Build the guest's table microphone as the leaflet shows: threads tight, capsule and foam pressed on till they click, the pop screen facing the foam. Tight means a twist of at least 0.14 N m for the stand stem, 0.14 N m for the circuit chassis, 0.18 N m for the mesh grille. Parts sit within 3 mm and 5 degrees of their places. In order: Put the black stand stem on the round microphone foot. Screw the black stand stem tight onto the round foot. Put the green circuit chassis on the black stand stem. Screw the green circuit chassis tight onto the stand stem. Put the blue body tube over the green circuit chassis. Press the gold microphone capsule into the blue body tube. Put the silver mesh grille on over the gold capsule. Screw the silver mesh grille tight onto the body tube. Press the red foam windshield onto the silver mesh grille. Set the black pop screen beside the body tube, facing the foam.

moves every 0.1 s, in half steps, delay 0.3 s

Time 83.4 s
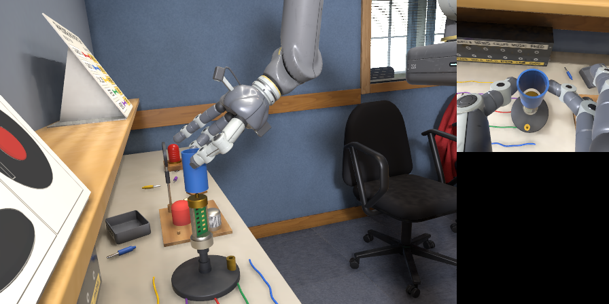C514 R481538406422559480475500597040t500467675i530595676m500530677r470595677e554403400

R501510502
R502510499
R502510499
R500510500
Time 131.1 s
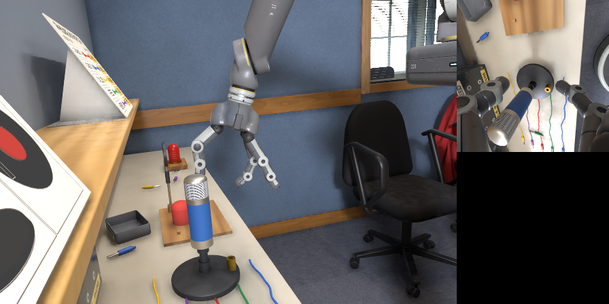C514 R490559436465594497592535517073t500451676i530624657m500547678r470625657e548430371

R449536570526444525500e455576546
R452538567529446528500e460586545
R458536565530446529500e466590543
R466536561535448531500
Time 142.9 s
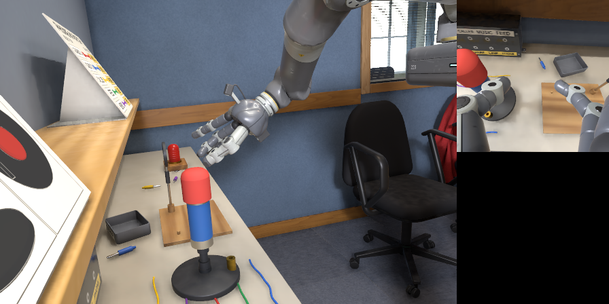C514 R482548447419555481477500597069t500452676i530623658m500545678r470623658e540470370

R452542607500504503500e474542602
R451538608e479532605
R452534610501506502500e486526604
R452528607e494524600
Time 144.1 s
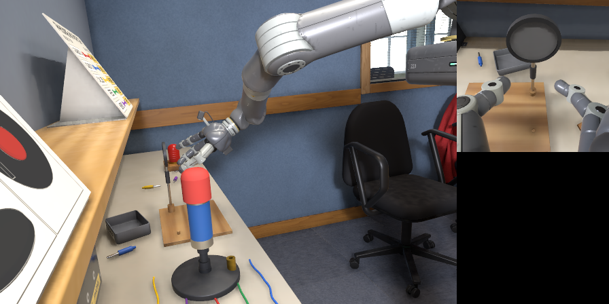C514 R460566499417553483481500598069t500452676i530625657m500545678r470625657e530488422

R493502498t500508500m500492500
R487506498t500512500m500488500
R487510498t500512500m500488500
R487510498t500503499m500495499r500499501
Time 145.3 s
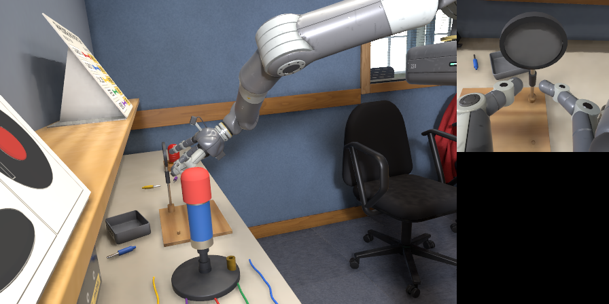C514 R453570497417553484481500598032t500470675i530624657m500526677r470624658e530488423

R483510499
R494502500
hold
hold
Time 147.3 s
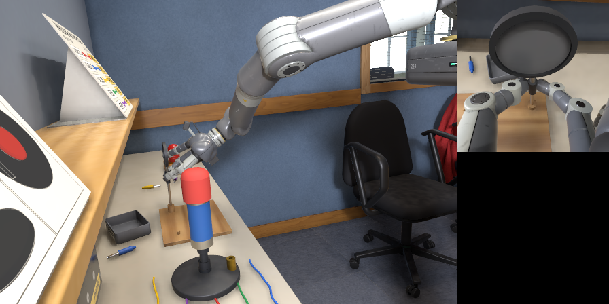C514 R448573497417553484481500598007t500484675i530621660m500514678r470619662e530489425

R502458499i500492505r500498501e496480483
R503448495i500492505
R508452488i500492505r500499500
R519462470i500492505m500450465r500495503
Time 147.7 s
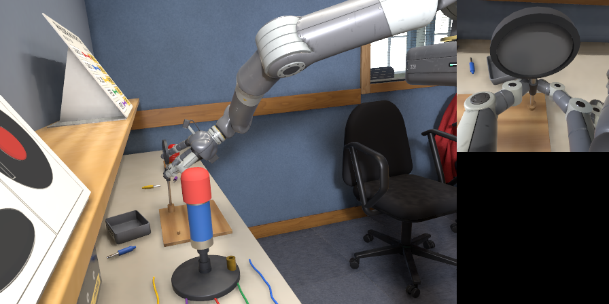C514 R448568497416553484481500598006t500484675i530611668m500514678r470609670e530487423

R537478447497500500500i500492505r500493504e498482439
R554490425496502498500e502488419
R566498411496502498500e507486407
R574498408497502500500r500497502e513486405
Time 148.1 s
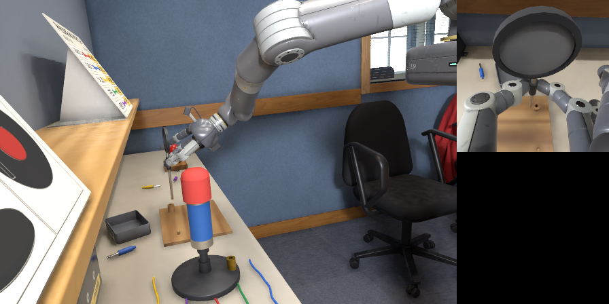C514 R453560490417553484482501598006t500484675i530601674m500514678r470604672e529482413

R579498411497504500500e518488408
R586496416500504500500e522484412
R590494417500504500500r500500499e526484414
R586492419500504500500e532488417
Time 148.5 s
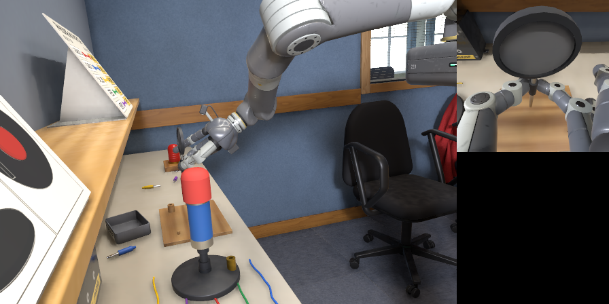C514 R469559471416553486485502599006t500484675i530598675m500514678r470600675e532478392

R584496417500504500500r500500499e536486419
R578496409500504500500r500496502e543478415
R566500401500504500500e549464413
R544504391500504500500e554448419
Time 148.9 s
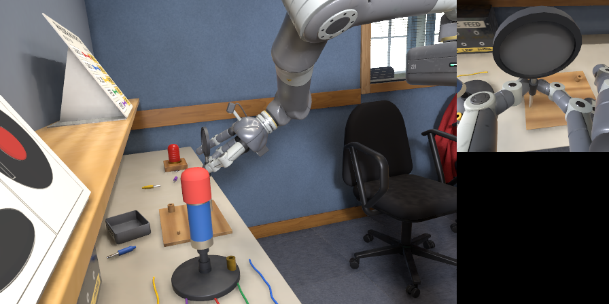C514 R488558453416553491490501599006t500484675i530598675m500514678r470599674e539474372

R523510385500504500500e558434424
R503514384e559432434
R490514387
R487512405502502499500
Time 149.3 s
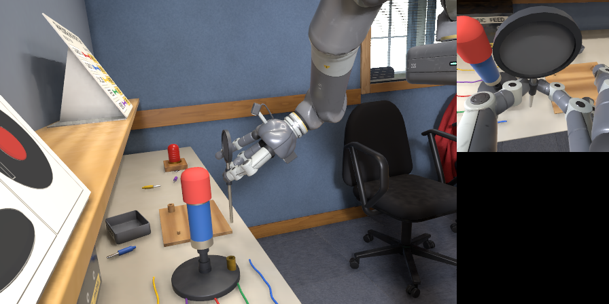C514 R498558430415553494494501600006t500484675i530598675m500514678r470596676e551463354

R488508431
R496506464
R499502490
hold
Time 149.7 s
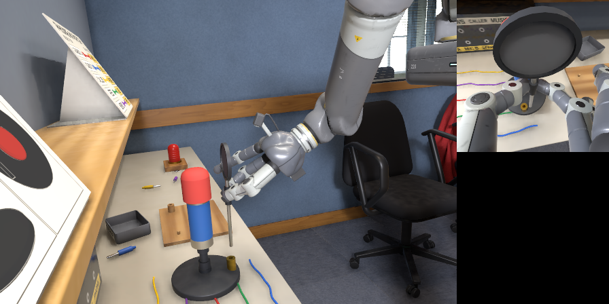C514 R496561409415553496495500600006t500484675i530598675m500514678r470595676e561451346

hold
hold
Re484486519
Re469468540
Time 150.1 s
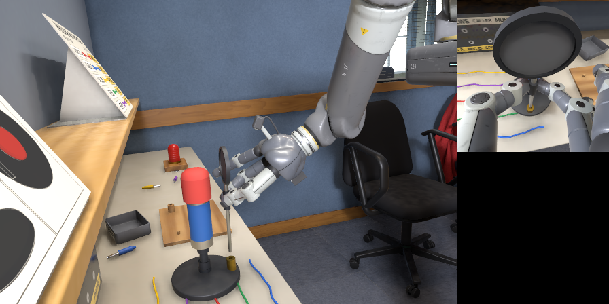C514 R496561408415553496495500600006t500484675i530598675m500514678r470595676e561451345

Re464462550
Re465462551
Re466464553
Re467468557
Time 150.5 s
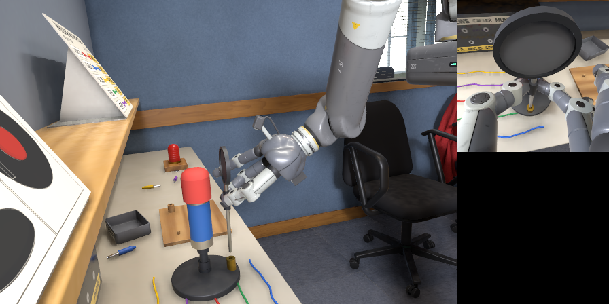C514 R496561408415553496495500600006t500484675i530598675m500514678r470595676e556445352

Re469468559
Re471472559
Re474476556
Re476478561
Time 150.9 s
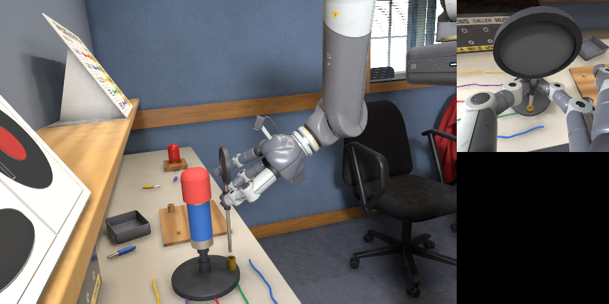C514 R496561408415553496495500600006t500484675i530598675m500514678r470595676e549438364

Re475478563
Re478482564
Re481484561
Rt500531483m500450464r500499500e482486562
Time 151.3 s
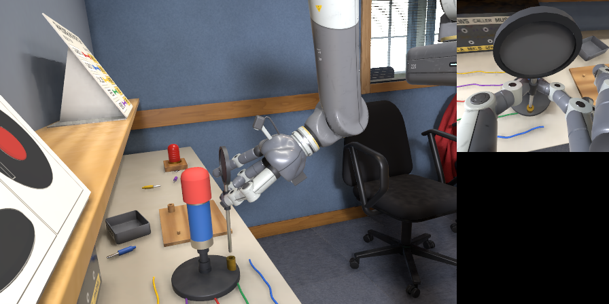C514 R496561408415553496495500600006t500484675i530598675m500514678r470595676e544432377

R500500500e484488564
Re485490566
Re488492563
Re489494564
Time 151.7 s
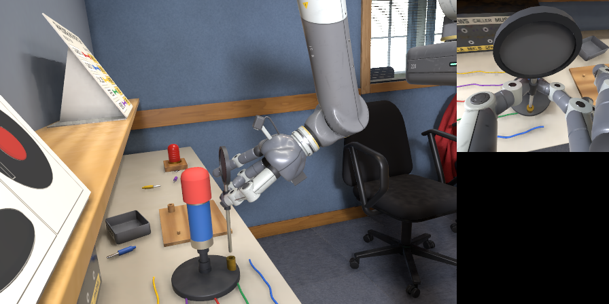C514 R496561408415553496495500600006t500484675i530598675m500514678r470594677e540429390

Re491496566
Re492498567
Re494500566
Re495502565
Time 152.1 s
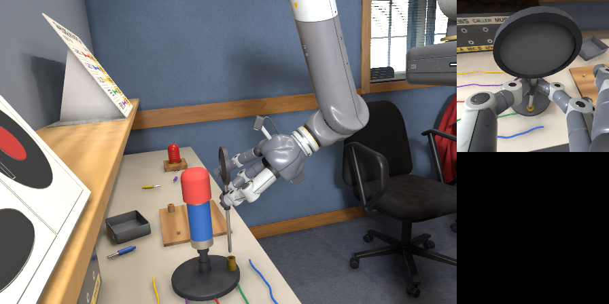C514 R496561408415553496495500600006t500484675i530598675m500514678r470594676e537427404

Re498504568
Re499506567
Re501508565
Re502510564
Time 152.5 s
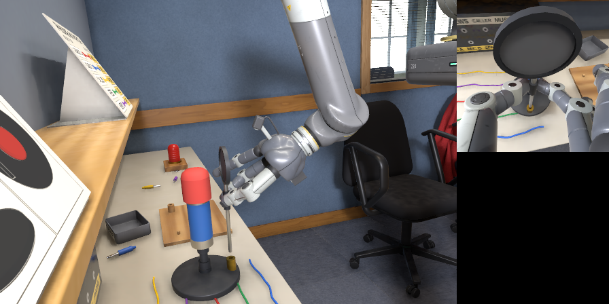C514 R496561408415553496495500600006t500484675i530598675m500514678r470594676e536428418

Re504512566
Re506514566
Re509518569
Re510520567
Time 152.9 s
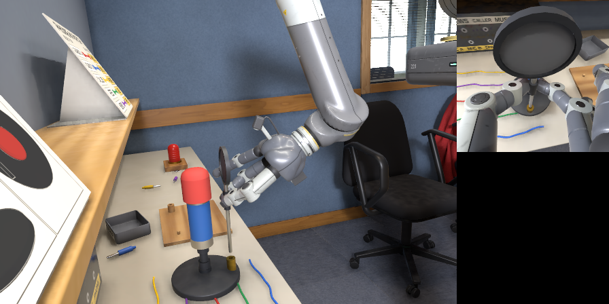C514 R496561408415553496495500600006t500484675i530598675m500514678r470594676e536430432

R500500500e510520557
R499508498500506500500e499522527
R497514497502512499500e490522495
R498514494502510499500
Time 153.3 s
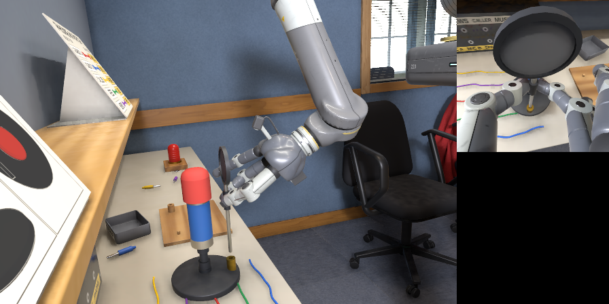C514 R496561408415553496495500600006t500484675i530598675m500514678r470594676e538433446

R500512497502508499500
R500510500
R500508500
R500508500
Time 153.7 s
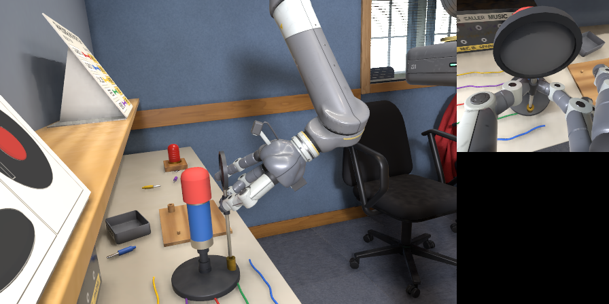C514 R496564407416554503503499600006t500484675i530598675m500514678r470594676e536438444

R500508500
hold
hold
hold
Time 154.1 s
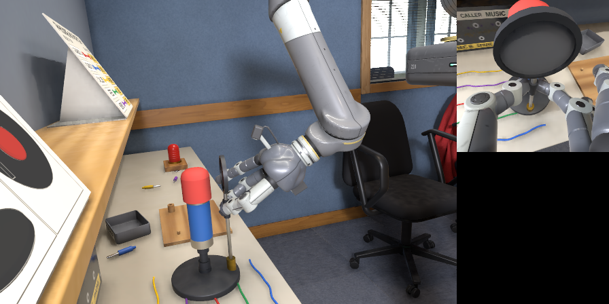C514 R496566407416554503503498600006t500484675i530598675m500514678r470594676e536440443

R501506502t500516493m500471485
R501512502t500501500m500499500
R500512500t500499500m500501500
R499512498t500498500m500501500
R500512500
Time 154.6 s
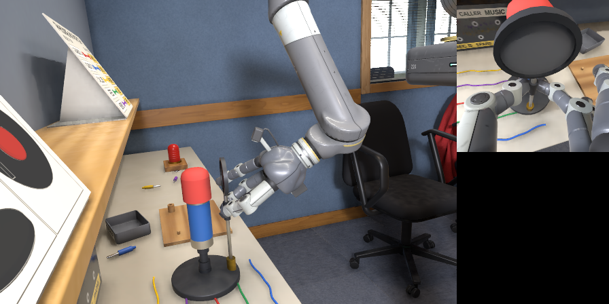C514 R496568407416554503503498600008t500484675i530598675m500515678r470594676e535441443

R500512500
hold
Rt500501499m500498499
hold
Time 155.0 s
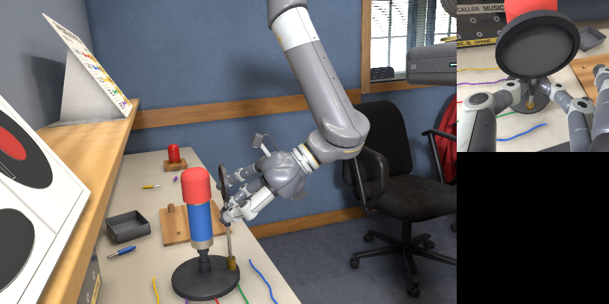C514 R496570407416554503503498600012t500481675i530598675m500517679r470594676e534444442

hold
hold
Rt500499500m500501499
hold
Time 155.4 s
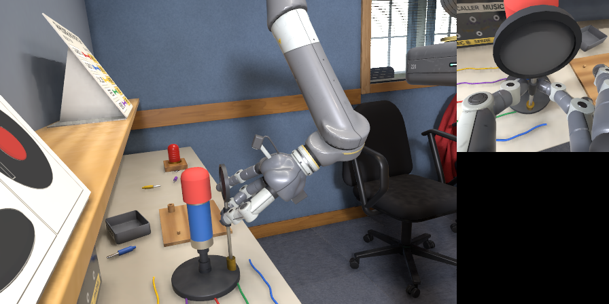C514 R496571407416554503503498600011t500482675i530598675m500516678r470594676e534444442

hold
Rt500499500
hold
Ri500502499m500501501r500502499
Ri500514492m500502501r500515492
Rt500495501i500515491m500506501r500520489
Rt500486501i500513492m500514500r500520488
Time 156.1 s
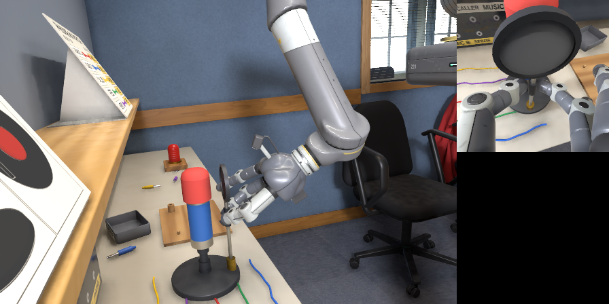C514 R496571407416554503503498600014t500480675i530599675m500517678r470594676e534444442

Rt500479501i500506495m500521500r500515489
Rt500482500i500511491r500511492
R502500499i500508493r500507494
R504500499i500508493
